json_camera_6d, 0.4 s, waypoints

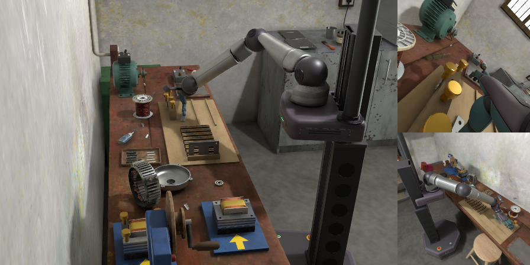R -81 -130 2339, -6 75 66, -15 -66 73, 96, tips 15 -36 106, 21 129 107, 4 130 108, -12 131 104, -30 123 86. Base. Camera 994, 2 -89 -46
{"arm": {"position": [-0.081, -0.130, 2.339], "rotation": [-0.987, 0.055, -0.148, -0.147, -0.664, 0.733], "gripper": 0.096, "thumb": [0.015, -0.036, 0.106], "index": [0.021, 0.129, 0.107], "middle": [0.004, 0.130, 0.108], "ring": [-0.012, 0.131, 0.104], "little": [-0.030, 0.123, 0.086]}, "base": [0.000, 0.000, 0.000]}

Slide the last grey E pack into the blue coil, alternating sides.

{"arm": {"position": [-0.073, -0.102, 2.291], "rotation": [-0.987, 0.058, -0.148, -0.149, -0.669, 0.728], "gripper": 0.096, "thumb": [0.016, -0.036, 0.106], "index": [0.021, 0.129, 0.108], "middle": [0.004, 0.130, 0.108], "ring": [-0.012, 0.130, 0.105], "little": [-0.030, 0.124, 0.084]}, "base": [0.000, 0.000, 0.000]}
